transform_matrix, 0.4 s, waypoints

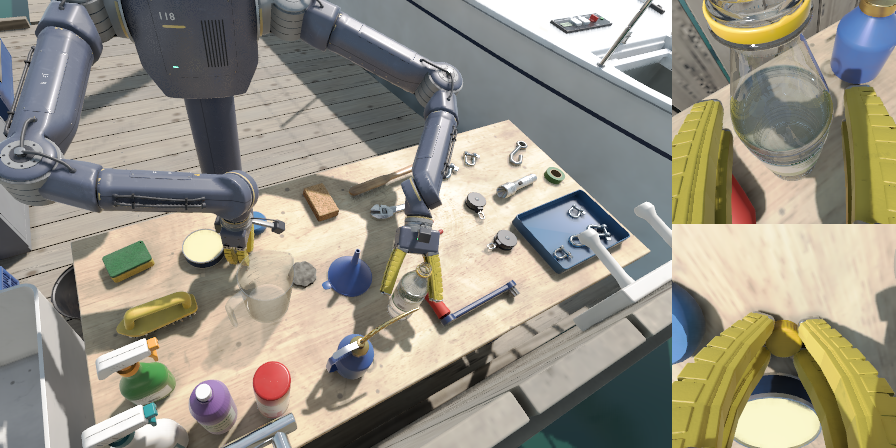R 536 33 909, 0 0 -100, 94 -34 0, 18. L 766 384 998, 82 -29 -50, -33 -94 0, 90. Camera 1052 39 1748, -54 24 -80, 25 96 12
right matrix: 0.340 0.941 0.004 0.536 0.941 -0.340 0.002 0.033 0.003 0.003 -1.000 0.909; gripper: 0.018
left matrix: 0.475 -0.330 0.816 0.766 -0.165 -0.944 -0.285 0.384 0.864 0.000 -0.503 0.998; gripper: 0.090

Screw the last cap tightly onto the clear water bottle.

right matrix: 0.347 0.938 -0.001 0.536 0.938 -0.347 0.001 0.033 0.000 -0.001 -1.000 0.908; gripper: 0.010
left matrix: 0.475 -0.329 0.816 0.766 -0.165 -0.944 -0.285 0.384 0.864 0.001 -0.503 0.998; gripper: 0.053
